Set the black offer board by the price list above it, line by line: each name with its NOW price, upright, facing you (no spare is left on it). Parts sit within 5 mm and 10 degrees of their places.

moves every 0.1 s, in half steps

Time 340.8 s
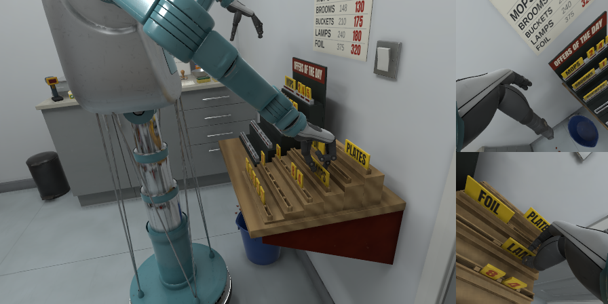C525 R551592419509600501599491506005t515533625i515561626m506544574e479499382 L516518565500600500401500484096t515512623i521394624m504394625e450503612

hold
hold
R499502499t500504500i500496500
Rt501506500i501494500
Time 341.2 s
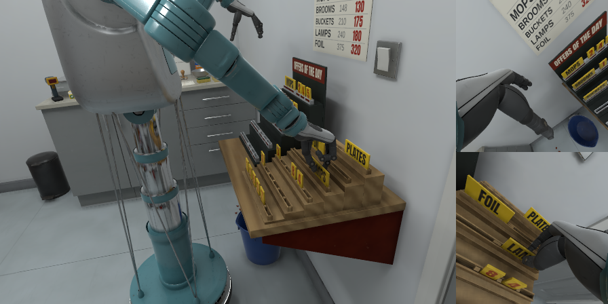C525 R551592419508600501599492506002t515535625i516559626m506544574e479499383 L516518565500600500401500484096t515512623i521394624m504394625e450503612

R501502499t500506500i501493500
Rt500506500i501493500
Rt500506499i501494499
R500498500t501504498i501494498
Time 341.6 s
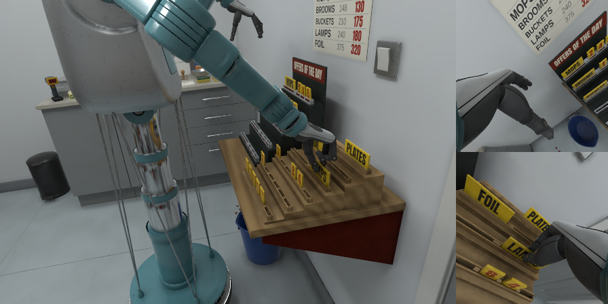C525 R551592419508600501599492506000t515538625i517553626m506544574e479499383 L516518566500600500401500484096t515512623i521394624m504394625e450503612

R500488500t501507497i501494497m500500497
R499472501t501507497i501496498
R494456503m500500497
R488448511i500498499m500500497
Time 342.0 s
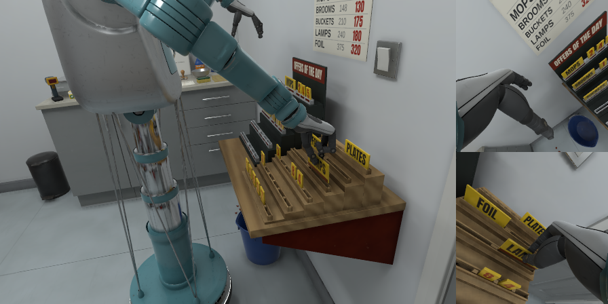C525 R550585419508600500599492506000t515537625i517551625m506544571e478496380 L516518566500600500401500484096t515512623i521394624m504394625e450503612

R478446535
R470452562m500500497
R465464585
R464476598m500500497e522512523
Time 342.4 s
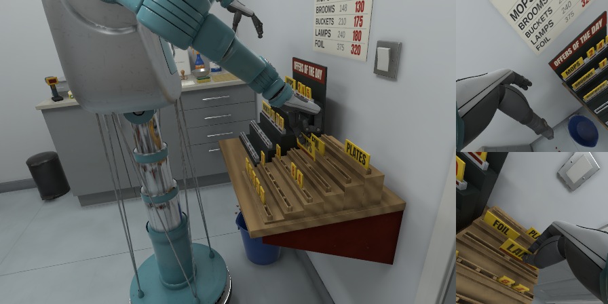C525 R544576434508600501599492506000t515537625i517551625m506544567e478494379 L516518566500600500401500484096t515512623i521394624m504394625e450503612

R462484605e530520535
R465488605e533528546
R466494607e536532555
R466498607e535536563
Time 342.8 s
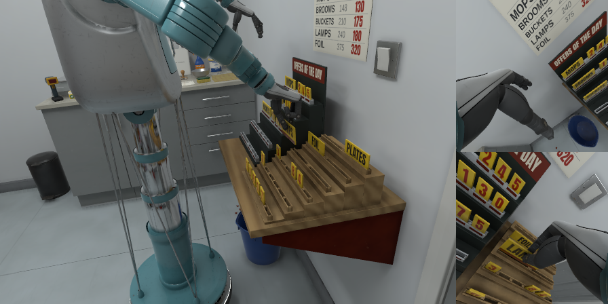C525 R536574456508600501599492506000t515537625i517551625m506544566e485499388 L516518565500600500401500484096t515512623i521394624m504394625e450502612

R468500608e534540570
R468502608e531540579
R469504607e526538585
R469506607e523536591
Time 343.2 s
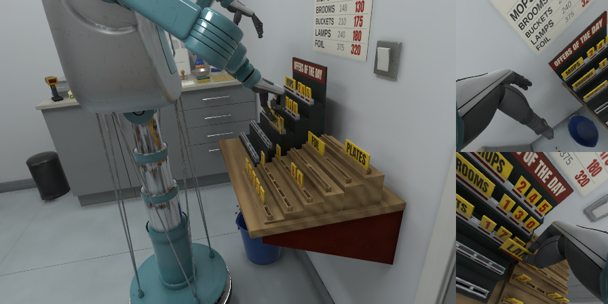C525 R530575479508600501599492506000t515537625i517551625m506544566e491507404 L516517565500600500401500484096t515512623i521394624m504394625e450502612

R471508608e518534597
R471510608e510532601
R471510608e503530602
R471512608e496526603
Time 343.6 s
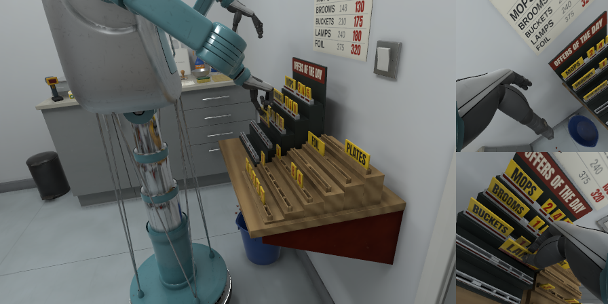C525 R523577502508600500600492506000t515537625i517551625m506544566e494514425 L516518566500600500401500484096t515512623i521394624m504394625e450503612

R472516607e489522604
R475518601e481518601
R481520587e478512587
R486520569e479508570
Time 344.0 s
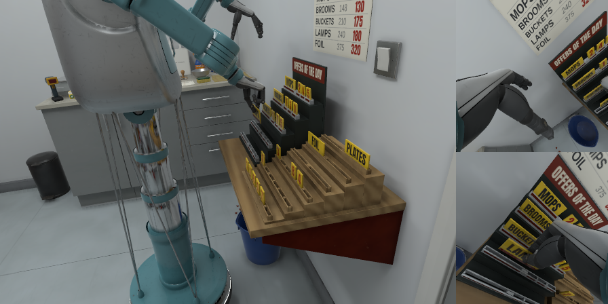C525 R519581522508600500600492506000t515537625i517551625m506544566e490518447 L516518566500600500401500484096t515512623i521394624m504394625e450502612

R491524539e483508543
R498522516
R503514503
Rt502509498i500499499
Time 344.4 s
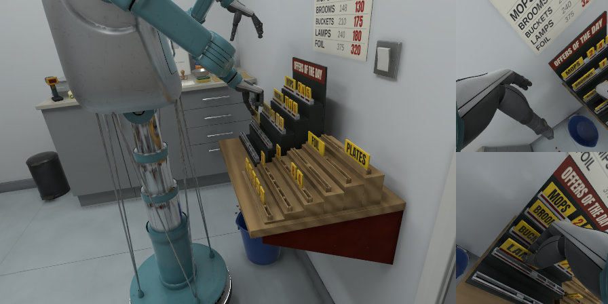C525 R518585526508600500599492506000t515537625i517551625m506544566e488519453 L516518565500600500401500484096t515512623i521394624m504394625e450503612

hold
hold
R503510500501502507500
R506518500501504513500
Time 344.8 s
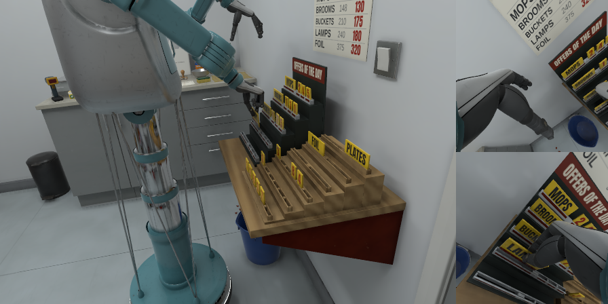C525 R519586526505600501600495505000t516537625i517551625m506544566e488519453 L516518565500600500401500484096t515512623i521394624m504394625e450502612

R503518500
R500516500
R500520500e484514504
R500522500e479518504
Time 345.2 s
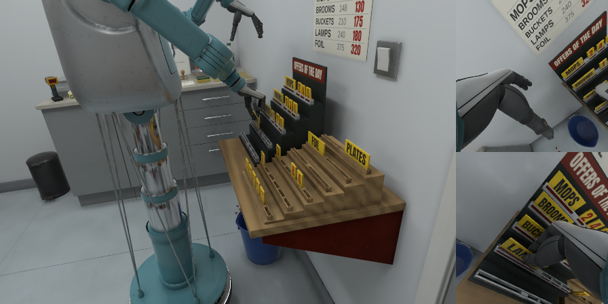C525 R519590525503600501600497504000t515537625i517551625m506544566e486521454 L516517565500600500401500484096t515512623i521394624m504394625e450502612

R499518501
R500512503
hold
hold
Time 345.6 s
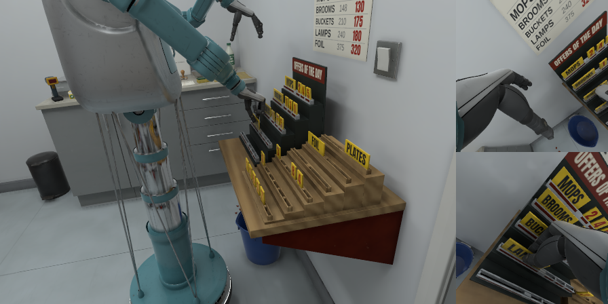C525 R519592526503600501600497504000t515537625i517551625m506544566e484522454 L516518566500600500401500484096t515512623i521394624m504394625e450502612

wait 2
R500502500t501507498
Rt500502499i500499500
Rt500499500i500501500
Rt500499500i500502500
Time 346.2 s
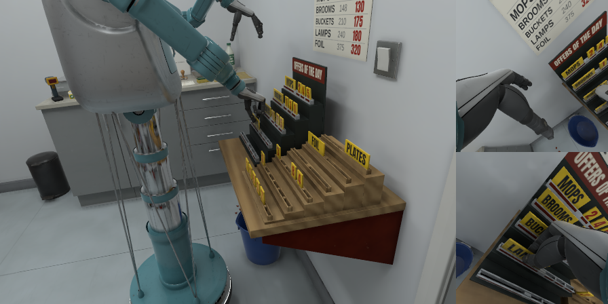C525 R519592526503600501600497504000t515536625i517552626m506544566e484523454 L516518566500600500401500484096t515512623i521394624m504394625e450502612

Rt500499500i499502501
Rt500498500i499504501
R499496499t501496500i499509501m500500501
R500488500t501494499i499510500m500500505
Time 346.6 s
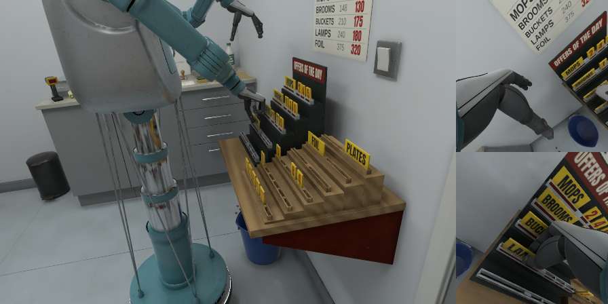C525 R518592526503600501600497504002t515533625i516555626m506544566e484523454 L516518566500600500401500484096t515512623i521394624m504394625e450502612

R500476500t500497499i499507499m500500503
R500464497t500501499i500503499m500500502
R499460490m500500502
R498462477t500502500
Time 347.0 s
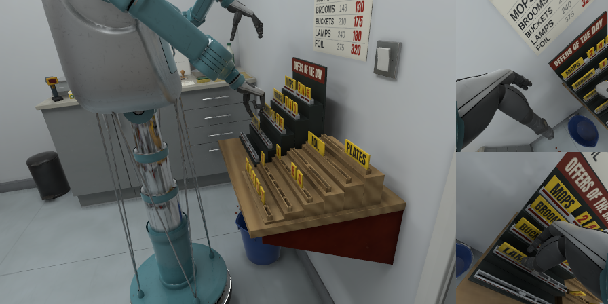C525 R518585525503600501600497504006t515531624i516561625m506544570e486521451 L516518566500600500401500484096t515512623i521394624m504394625e450502612

R491474447m500500502
R483486419499500499500m500500502e515502417
R478496399m500500502e509500400
R478500391499500499500m500500502e498498394
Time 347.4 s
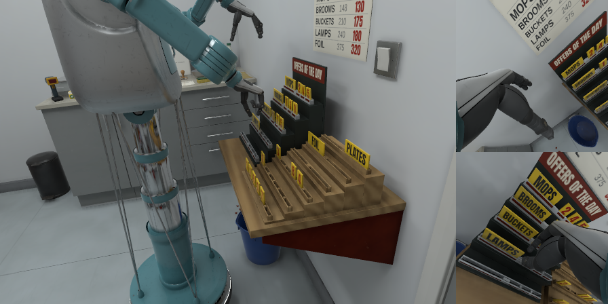C525 R516582510504600501600496504005t515532624i516562625m506544572e488521435 L516518566500600500401500484096t515512623i521394624m504394625e450503612

R477506389500500497500m500500502e488496392
R477510389500500497500e485492395
R478512391499500499500e480486398
R478516391499500499500e473482402
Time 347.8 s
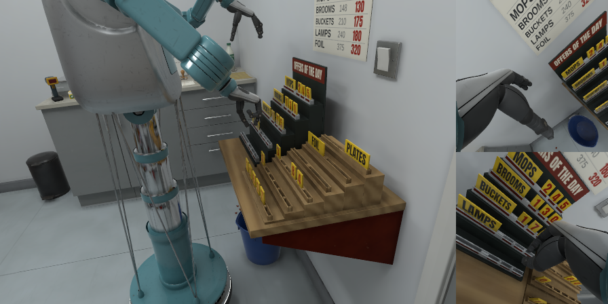C525 R511583486506600501600494504005t515532624i516562625m506544574e485520413 L516518566500600500401500484096t515512623i521394624m504394625e450503612

R478522393499500496500e467478407
R477530395e462478414
R481540405e462480428
R484552416499500499500e464488448
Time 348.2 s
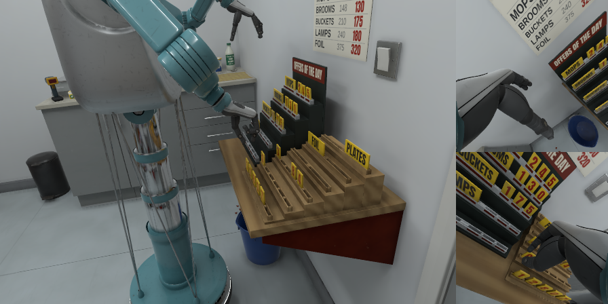C525 R506589464508600501600492505005t515532624i516562625m506544574e478515394 L516518565500600500401500484096t515512623i521394624m504394625e450503612

R491562447
R495564474
R497550494
R500532500
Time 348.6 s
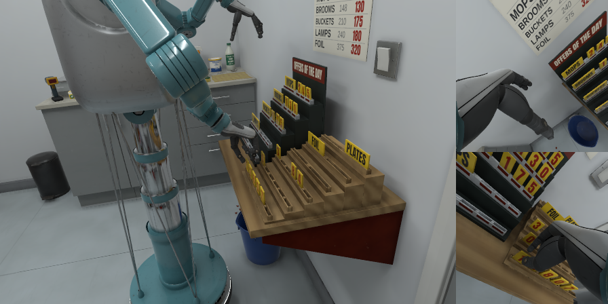C525 R505601457509600500600491505005t515532624i516562625m506544574e473517393 L516518566500600500401500484096t515512623i521394624m504394625e450502612

R501516501
R500506500
R500502500
hold
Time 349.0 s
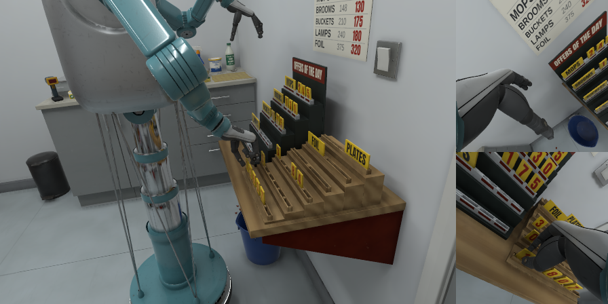C525 R505604457509600500600491505005t515532624i516562625m506544574e473518394 L516518566500600500401500484096t515512623i521394624m504394625e450502612

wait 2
Rt500505500i500496500
R501502499
Rt500505500i500495500
R500502500t500504500i501495500
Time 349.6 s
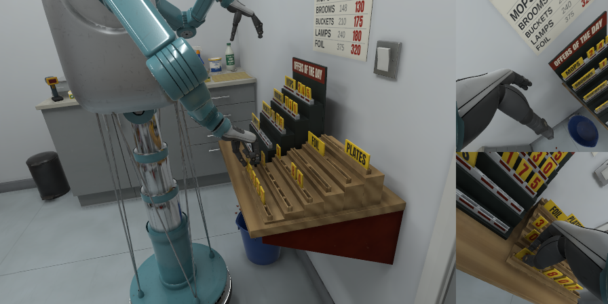C525 R505604457509600500600491505000t515537624i516558625m506544574e473519394 L516518566500600500401500484096t515512623i521394624m504394625e450502612

Rt500504500i501495500
R500498500t500504500i501495500
R500488500t500502499i500497499
R500476500t501505497i501494497m500500497
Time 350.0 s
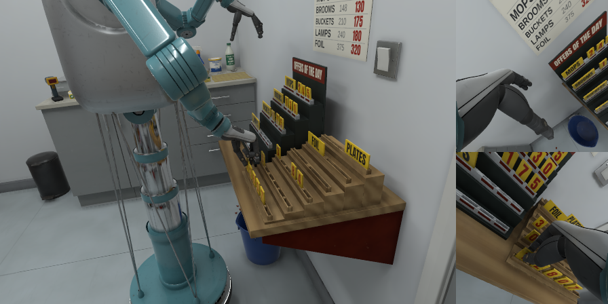C525 R505603457509600500600491505000t515539625i516554626m506544574e473518393 L516518566500600500401500484096t515512623i521394624m504394625e450502612

R501462504e510482490
R505454511t501508498i501494498m500500497e516482493
R513454534m500500497e521492510
R521458557t500507499m500500497e528504532
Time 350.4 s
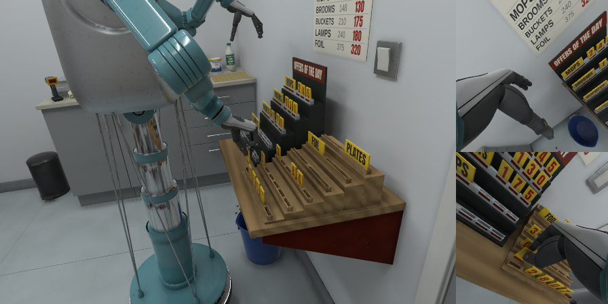C525 R506594460509600500600491505000t516540624i517554625m506544570e476516393 L516518565500600500401500484096t515512623i521394624m504394625e450503612

R528462578i501493498m500500497e534512553
R533468590e537516567
R536472596m500500497e538516577
R535474594e533512581
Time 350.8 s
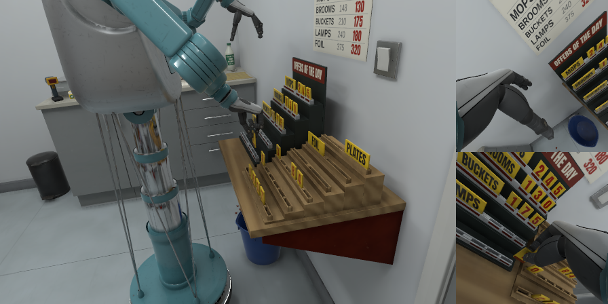C525 R513587478509600500600491505000t515539625i517554626m506544567e483519407 L516518566500600500401500484096t515512623i521394624m504394625e450503612

R535478594e529510583
R533482593e525506584
R531490581
R523496564
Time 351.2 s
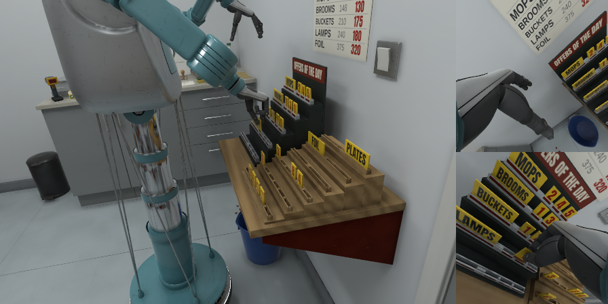C525 R520584497508600500600492504000t515539625i517554626m506544566e489520424 L516518566500600500401500484096t515512623i521394624m504394625e450502612

R513506537
R505514514
R501512501
R500506500
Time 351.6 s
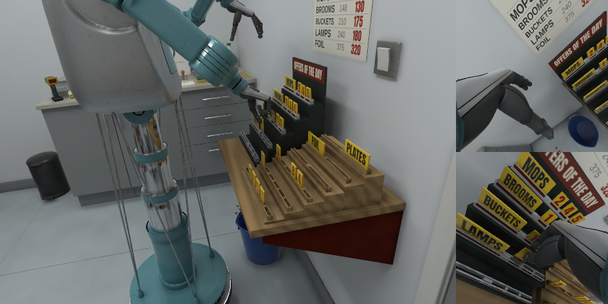C525 R522586502509600500600491504000t515539625i517554626m506544566e488521429 L516518565500600500401500484096t515512623i521394624m504394625e450502612

hold
hold
hold
R499504499501498501500
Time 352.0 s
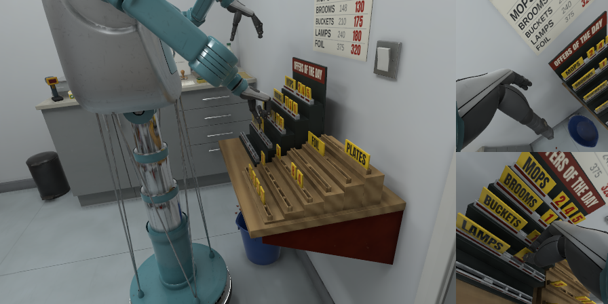C525 R522586502509600500600491505000t515539625i517554626m506544566e488521429 L516518566500600500401500484096t515512623i521394624m504394625e450502612

R499510499503498503500
R500512497
R500514497
R500518500
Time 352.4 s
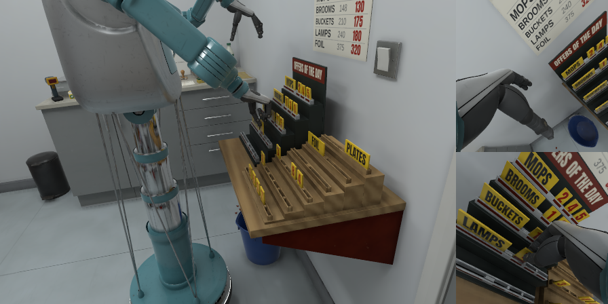C525 R522589502507600501600493505000t515539625i517554626m506544566e488522429 L516518566500600500401500484096t515512623i521394624m504394625e450502612

R499522501
R500518500
R500512500
hold
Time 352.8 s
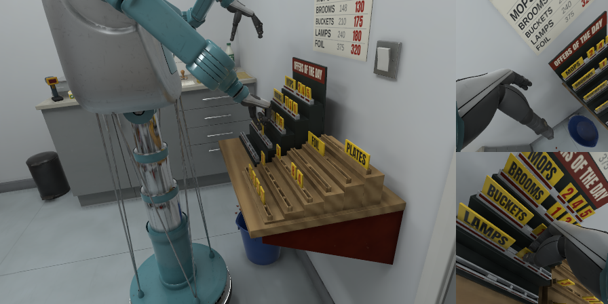C525 R522592502508600501600492505000t515539625i517554626m506544566e486523430 L516518566500600500401500484096t515512623i521394624m504394625e450502612

hold
hold
R500502500t501503499i501497499
R500504500t501500500i500499500
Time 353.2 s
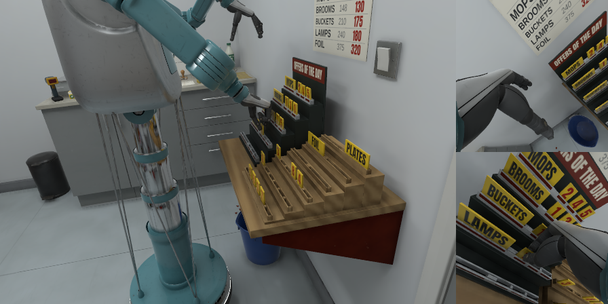C525 R522592502508600501600492505000t515539625i517554626m506544566e486523430 L516518566500600500401500484096t515512623i521394624m504394625e450502612

Rt500499500i500501500
R499502501t500498500i500502500
Rt500498500i500502500
R500496500t500497500i500503500
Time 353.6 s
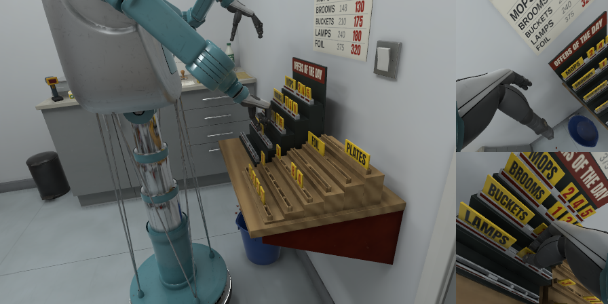C525 R522592502507600501600493505000t515537625i517557626m506544566e486523430 L516518566500600500401500484096t515512623i521394624m504394625e450503612

R500492500t500495500i499505500m500500502
R500488500m500500505e509490497
R500478500
R500468497m500501504
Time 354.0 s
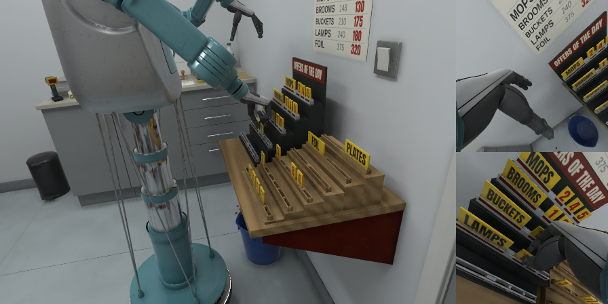C525 R522589502508600502600492505005t515532625i516561626m507544570e488522429 L516518566500600500401500484096t515512623i521394624m504394625e450502612

R497466489m500500502
R496470473m500500502
R491482445m500500502
R485494418e493484421
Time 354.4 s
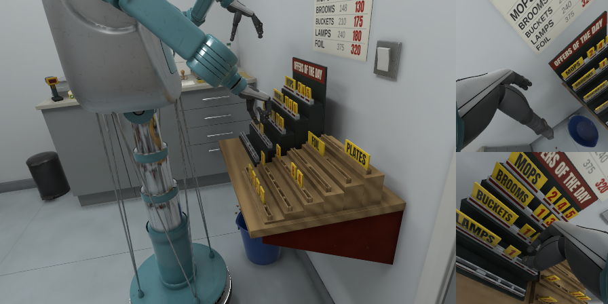C525 R520583493508600501600492505005t515532625i516561626m507544573e488520422 L516518566500600500401500484096t515512623i521394624m504394625e450502612

R480500401m500500502e487480408
R480500395e478476402
R480504392e470472405
R480506392499500499500e465468409
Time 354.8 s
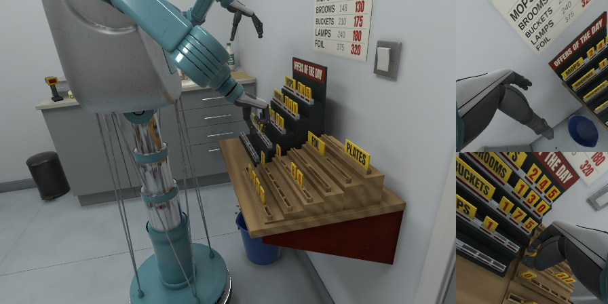C525 R516584471508600502600492505005t515532625i516561626m507544574e484515402 L516517566500600500401500484096t515512623i521394624m504394625e450502612

R480510395
R480514395
R480518395
R481524396
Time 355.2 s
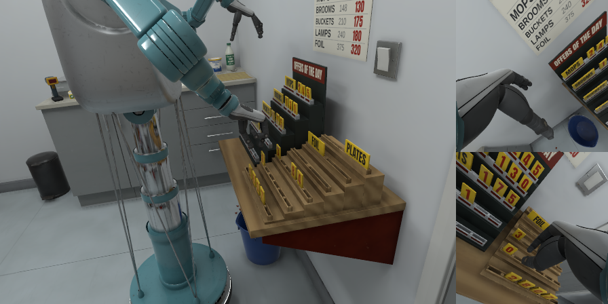C525 R512587449508600501599492506005t515532625i516561626m507544574e474507384 L516518565500600500401500484096t515512623i521394624m504394625e450503612

R484538408e464470454
R485550423
R491558453
R496560479
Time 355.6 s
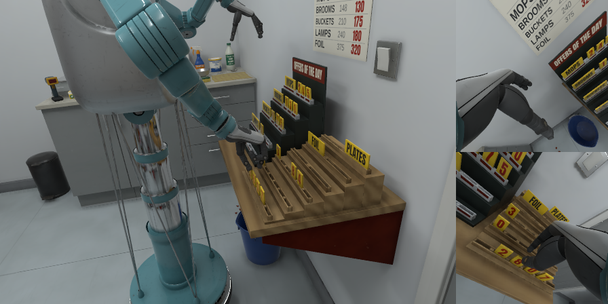C525 R509598435508600501599492506005t515532625i516561626m507544574e468504377 L516518565500600500401500484096t515512623i521394624m504394625e450503612

R499548496
R499530499499500499500
R500516500
hold
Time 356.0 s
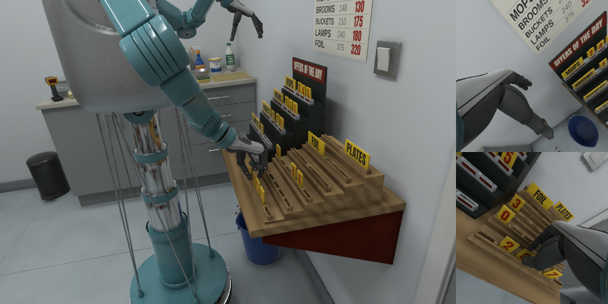C525 R509604434509600501599491506005t515532625i516561626m507544574e468508380 L516518566500600500401500484096t515512623i521394624m504394625e450503612

hold
hold
R500502500t500506500i501493500
R500504500
R500504500t500506499i501492499
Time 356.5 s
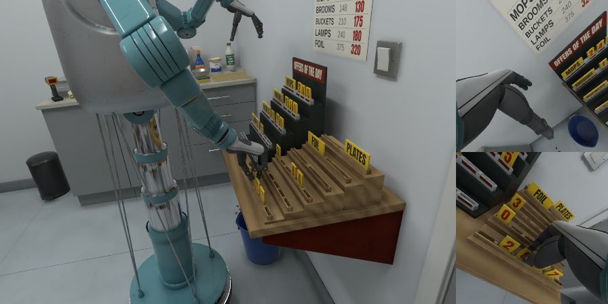C525 R509604434509600501599491506000t515537625i517555626m507544574e468509380 L516518565500600500401500484096t515512623i521394624m504394625e450503612

Rt500506500i501494499
Rt500502499i500498499
R500498500t500505498i500494498m500500498
R500486500t501506497i501493497m500500497
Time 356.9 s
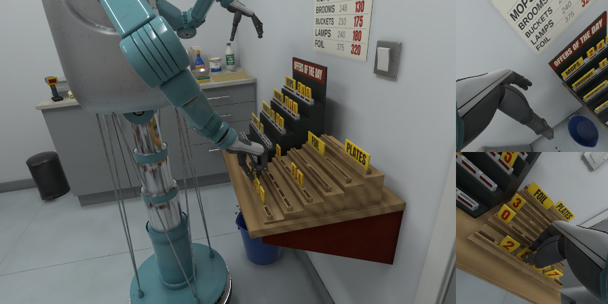C525 R509604434509600501599491506000t515538624i516554626m507544573e468509380 L516518566500600500401500484096t515512623i521394624m504394625e450503612

R500470500i501493498m500500497
R501448501m500500497e503468483
R503430506m500500497e505460479
R505414520m500500497e506460480
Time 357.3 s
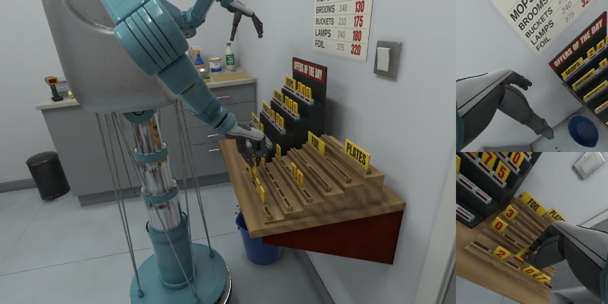C525 R509592436509600501599491505000t515538624i516553626m507544569e468503377 L516518565500600500401500484096t515512623i521394624m504394625e450502612

R509408538
R517418564m500500497
R522438584
R526462600
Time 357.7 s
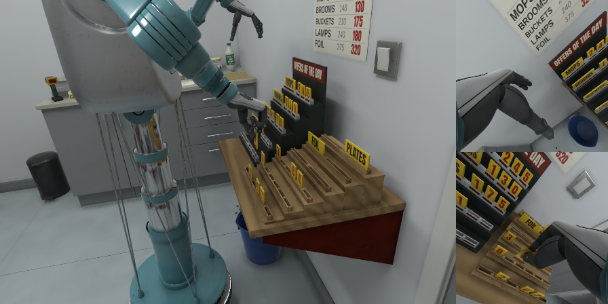C525 R513576450509600501599491506000t515538624i516553626m507544566e473501379 L516518565500600500401500484096t515512623i521394624m504394625e450502612

R529482605e562540579
R529500608e560542592
R527512610e550542596
R526522608e537542600
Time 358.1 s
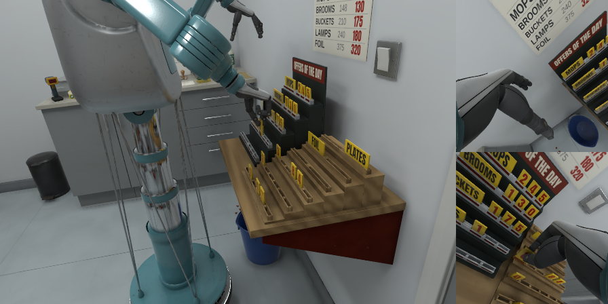C525 R519577473509600500599491506000t515538624i516553626m507544566e485510398 L516518566500600500401500484096t515512623i521394624m504394625e450502612

R526528602e529538600
R522532590
R520532573
R512528544
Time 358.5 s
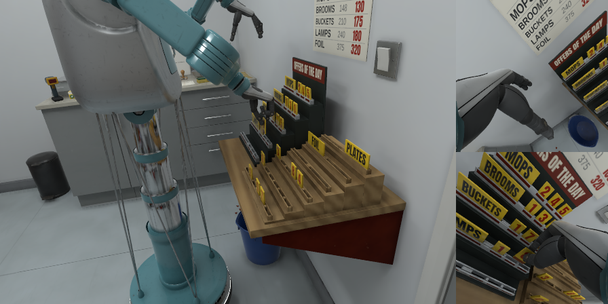C525 R523583491509600500599491505000t515538624i516553626m507544566e489517417 L516518566500600500401500484096t515512623i521394624m504394625e450503612

R505522517
R500514503
R499508499
hold
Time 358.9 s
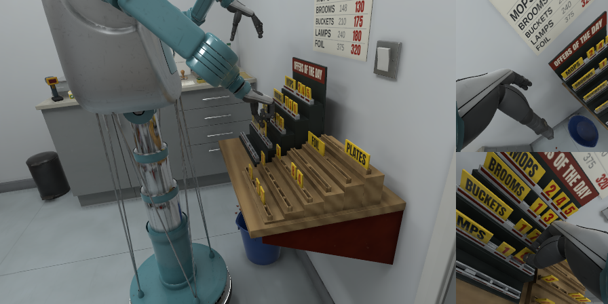C525 R524586492509600500599491506000t515538624i516553626m507544566e488519420 L516518565500600500401500484096t515512623i521394624m504394625e450503612

hold
hold
hold
R500506500502498496500
R499510499503494492500
